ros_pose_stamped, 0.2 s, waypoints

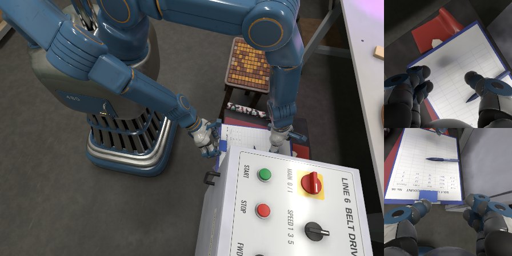R 188 462 525, 15 68 -72, 98 1 21, 54, tips 0 -39 116, 15 37 117, -15 37 117. L 120 717 502, 9 36 -93, 91 -41 -7, 53, tips 0 39 116, 15 -37 117, -15 -37 117. Camera 500 415 1253, -44 -6 -89, -19 98 3
right_pose: {position: {x: 0.1881, y: 0.4618, z: 0.5246}, orientation: {x: -0.624, y: -0.685, z: -0.327, w: 0.187}}
right_gripper: {position: 0.0537}
right_thumb: {thumb_x: 0.0000, thumb_y: -0.0390, thumb_z: 0.1156}
right_index: {index_x: 0.0153, index_y: 0.0373, index_z: 0.1170}
right_middle: {middle_x: -0.0153, middle_y: 0.0373, middle_z: 0.1170}
left_pose: {position: {x: 0.1200, y: 0.7165, z: 0.5015}, orientation: {x: -0.829, y: -0.527, z: -0.139, w: 0.129}}
left_gripper: {position: 0.0535}
left_thumb: {thumb_x: 0.0000, thumb_y: 0.0388, thumb_z: 0.1160}
left_index: {index_x: 0.0152, index_y: -0.0373, index_z: 0.1173}
left_middle: {middle_x: -0.0152, middle_y: -0.0373, middle_z: 0.1173}

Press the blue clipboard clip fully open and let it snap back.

right_pose: {position: {x: 0.1883, y: 0.4615, z: 0.5249}, orientation: {x: -0.623, y: -0.685, z: -0.328, w: 0.187}}
right_gripper: {position: 0.0543}
right_thumb: {thumb_x: 0.0000, thumb_y: -0.0393, thumb_z: 0.1156}
right_index: {index_x: 0.0153, index_y: 0.0381, index_z: 0.1172}
right_middle: {middle_x: -0.0153, middle_y: 0.0381, middle_z: 0.1172}
left_pose: {position: {x: 0.1196, y: 0.7167, z: 0.5022}, orientation: {x: -0.829, y: -0.526, z: -0.140, w: 0.129}}
left_gripper: {position: 0.0534}
left_thumb: {thumb_x: 0.0000, thumb_y: 0.0390, thumb_z: 0.1160}
left_index: {index_x: 0.0152, index_y: -0.0371, index_z: 0.1177}
left_middle: {middle_x: -0.0152, middle_y: -0.0371, middle_z: 0.1177}
